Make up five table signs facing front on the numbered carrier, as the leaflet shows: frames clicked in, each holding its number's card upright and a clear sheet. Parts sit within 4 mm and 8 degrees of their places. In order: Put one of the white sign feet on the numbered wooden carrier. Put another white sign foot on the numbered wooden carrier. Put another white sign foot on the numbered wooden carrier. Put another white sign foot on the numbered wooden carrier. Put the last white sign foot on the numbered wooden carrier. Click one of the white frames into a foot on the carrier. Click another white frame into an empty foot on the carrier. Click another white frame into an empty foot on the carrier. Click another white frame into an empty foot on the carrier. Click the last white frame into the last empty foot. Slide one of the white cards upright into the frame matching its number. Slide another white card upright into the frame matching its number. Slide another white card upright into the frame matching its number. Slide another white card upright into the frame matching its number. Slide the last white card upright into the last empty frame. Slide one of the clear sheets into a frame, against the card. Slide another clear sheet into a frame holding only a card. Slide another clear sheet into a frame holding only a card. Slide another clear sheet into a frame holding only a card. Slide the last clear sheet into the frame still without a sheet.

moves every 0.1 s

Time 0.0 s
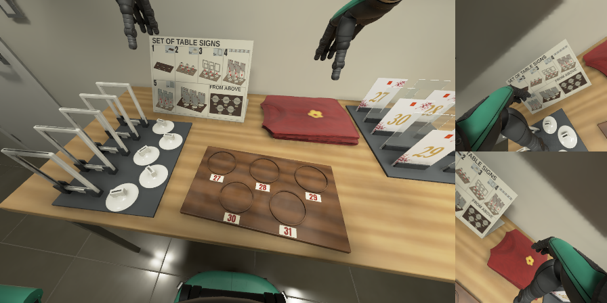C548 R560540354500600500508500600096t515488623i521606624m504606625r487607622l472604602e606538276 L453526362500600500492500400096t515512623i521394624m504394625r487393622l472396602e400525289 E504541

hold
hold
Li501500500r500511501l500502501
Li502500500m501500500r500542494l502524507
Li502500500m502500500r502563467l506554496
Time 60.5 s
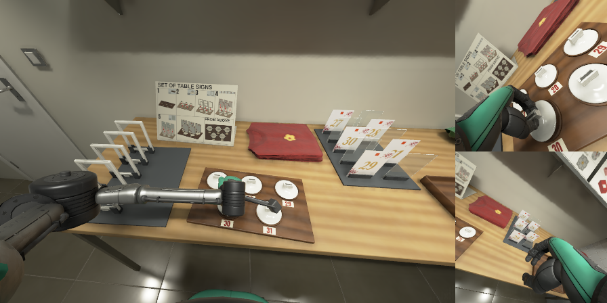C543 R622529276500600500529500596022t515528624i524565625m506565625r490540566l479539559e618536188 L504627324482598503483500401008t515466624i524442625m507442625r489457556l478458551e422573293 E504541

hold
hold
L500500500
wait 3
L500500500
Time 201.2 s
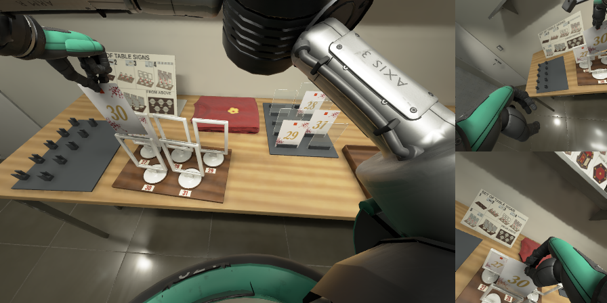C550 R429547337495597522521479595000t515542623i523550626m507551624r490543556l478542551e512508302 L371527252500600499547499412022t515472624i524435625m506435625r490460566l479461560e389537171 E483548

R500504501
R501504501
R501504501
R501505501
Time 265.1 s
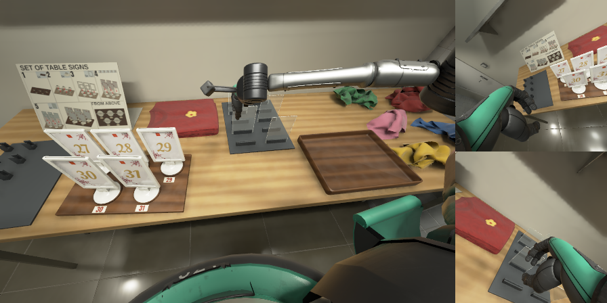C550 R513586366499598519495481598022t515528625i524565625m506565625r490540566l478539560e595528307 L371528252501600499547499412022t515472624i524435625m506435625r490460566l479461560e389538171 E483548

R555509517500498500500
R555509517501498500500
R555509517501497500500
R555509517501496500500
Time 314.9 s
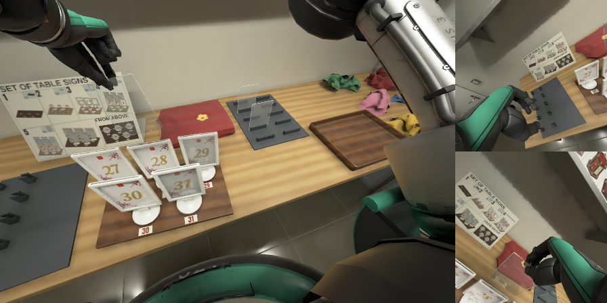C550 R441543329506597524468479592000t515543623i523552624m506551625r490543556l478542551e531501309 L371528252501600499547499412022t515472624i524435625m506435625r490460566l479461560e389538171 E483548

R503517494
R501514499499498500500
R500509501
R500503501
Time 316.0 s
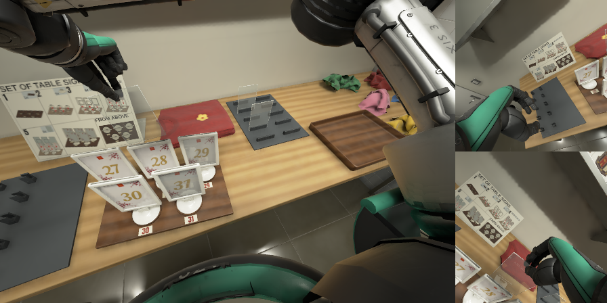C550 R442548328505597524465480591000t515543623i523552624m506551625r490543556l478542551e533503311 L371528252500600499547499412022t515472624i524435625m506435625r490460566l479461560e389538171 E483548

R499505502
R499504501
R500504501
R500504501
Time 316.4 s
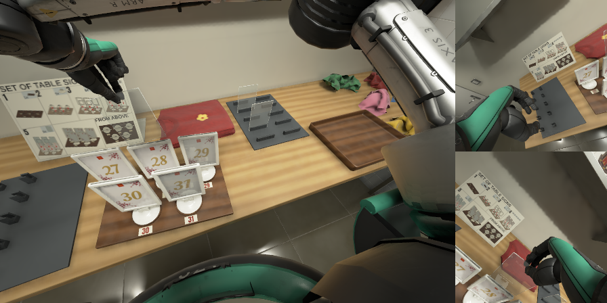C550 R441549329505597524465480591000t515543623i523552624m506551625r490543556l478542551e532504311 L371528252500600499547499412022t515472624i524435625m506435625r490460566l479461560e389538171 E483548

hold
hold
hold
R496500509495500499500
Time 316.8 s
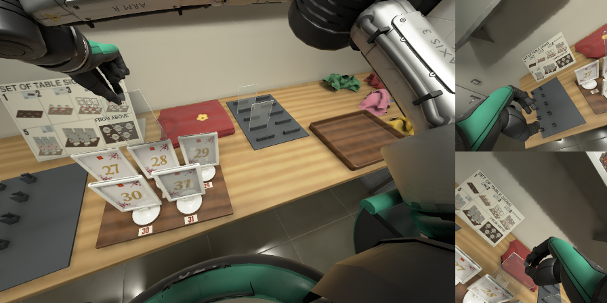C550 R441550329505597524465480591000t515543623i523552624m506551625r490543556l478542551e532504311 L371528252501600499547499412022t515472624i524435625m506435625r490460566l479461560e389538171 E483548

R492500519490500498500
R491501526486500497500
R492501524486500497500
R496501516491500498500
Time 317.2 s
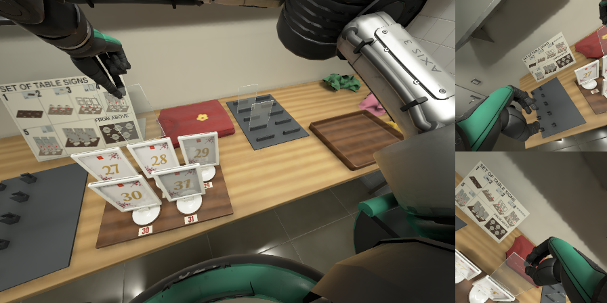C550 R438551337509599507465497594000t515543623i523552624m506551625r490543556l478542551e529508311 L371528252500600499547499412022t515472624i524435625m506435625r490460566l479461560e389538171 E483548

R499500506497500499500
R500501500
R500503499
R500504499
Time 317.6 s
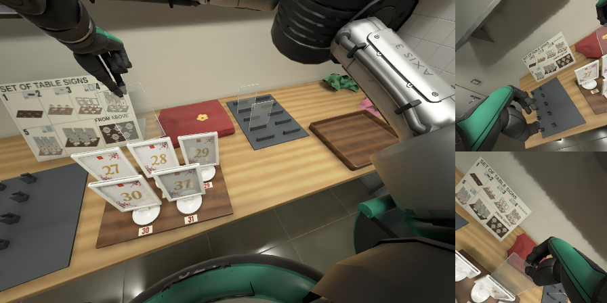C549 R438551338510599504465500594000t515543623i523552624m506551625r490543556l478542551e528509311 L371528252500600499547499412022t515472624i524435625m506435625r490460566l479461560e389538171 E483548

R501505498501500500500
R503503490506500502500
R506501480511500503500
R507499473514500504500
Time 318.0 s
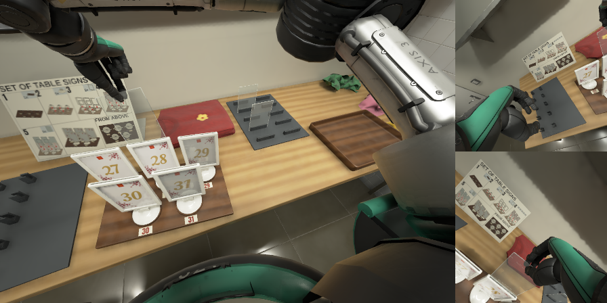C550 R439553334508599512465492593000t515543623i523552624m506551625r490543556l478542551e530507311 L371528252501600499547498412022t515472624i524435625m506435625r490460566l479461560e389538171 E483548

R507500475513500503500
R504501484508500502500
hold
R500500500
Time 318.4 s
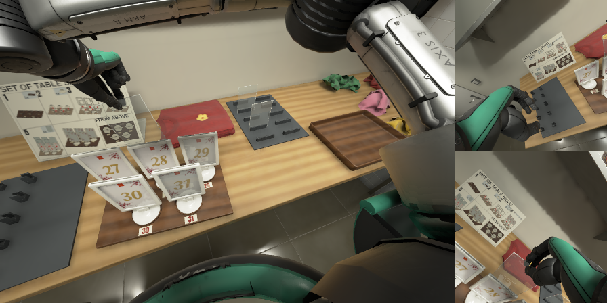C549 R440553328505597524465479591000t515543623i523552624m506551625r490543556l478542551e531505311 L371528252501600499547499412022t515472624i524435625m506435625r490460566l479461560e389538171 E483548

hold
hold
hold
hold
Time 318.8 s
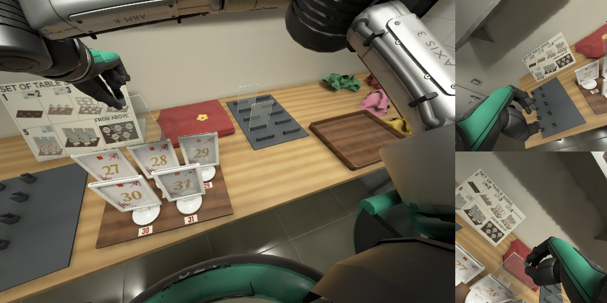C550 R441553328505597523465480591000t515543623i523552624m506551625r490543556l478542551e531505311 L371528252500600499547499412022t515472624i524435625m506435625r490460566l479461560e389538171 E483548

hold
R504505501500500503500
R509511502499500506500
R513516503498500508500
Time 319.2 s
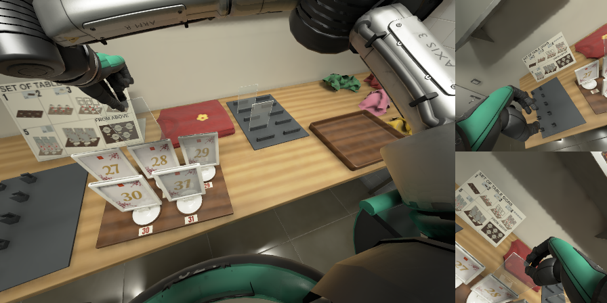C550 R442555328501597523466479592000t515543623i523552624m506551625r490543556l478542551e534506312 L371528252501600499547499412022t515472624i524435625m506435625r490460566l479461560e389538171 E483548

R513517503498500508500
R509523502t504539476m497475481
R503529501499500502500
R499534500
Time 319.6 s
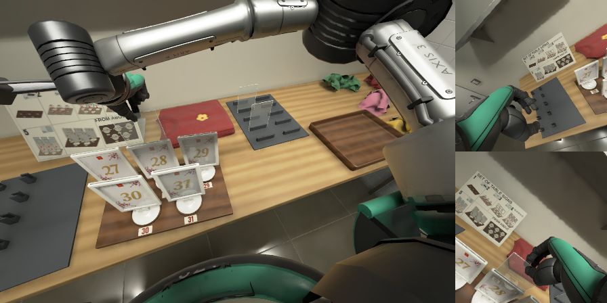C550 R445564329494598521467478592000t515543623i523552624m506551625r490543556l478542551e539511315 L371528252500600499547499412022t515472624i524435625m506435625r490460566l479461560e389538171 E483548

R499534500
R500532500
R501528500
R501524500
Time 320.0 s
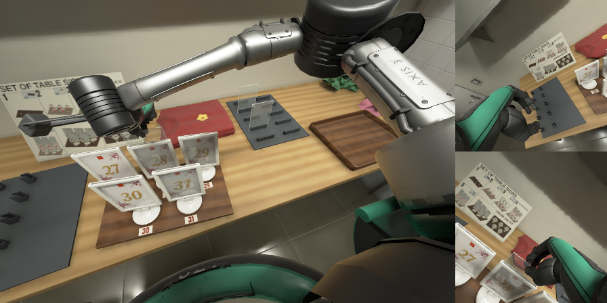C550 R445577329494598521467478592000t515543623i523552624m506551625r490543556l478542551e538516317 L371528252501600499547499412022t515472624i524435625m506435625r490460566l479461560e389538171 E483548

R500520500
R500512500
hold
R500500500
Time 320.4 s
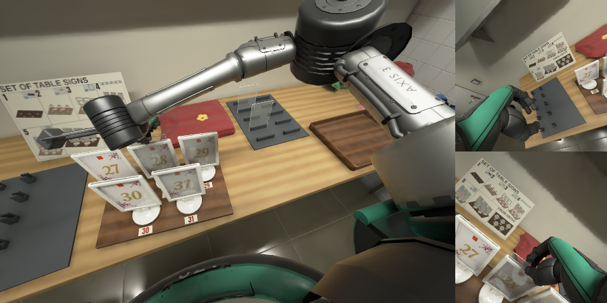C550 R445583329494598521467478592000t515543623i523552624m506551625r490543556l478542551e537519317 L371528252501600499547499412022t515472624i524435625m506435625r490460566l479461560e389538171 E483548

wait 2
R501499500t501521491i498490496m498486492
R501499501t500499500i500499500m500499500
Ri500501500m500501500
Rt500499500i500502500m499502500
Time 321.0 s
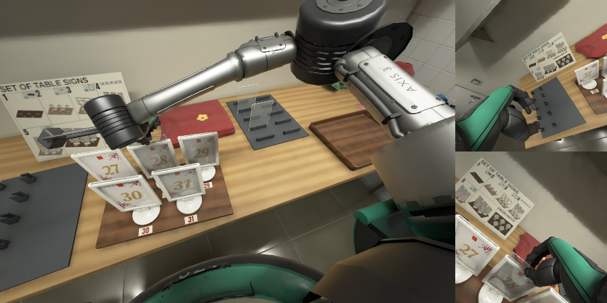C550 R445582329494598521467478592000t515540624i524554625m507552625r490543556l478542551e537518317 L371528252501600499547499412022t515472624i524435625m506435625r490460566l479461560e389538171 E483548

Rt500500499i500502499m500502499
Rt500498499i500503499m499502499
Rt499491500i500509500m499510500r500500503l501498502
Rt500488501i500510501m500511501r500499504l500499503
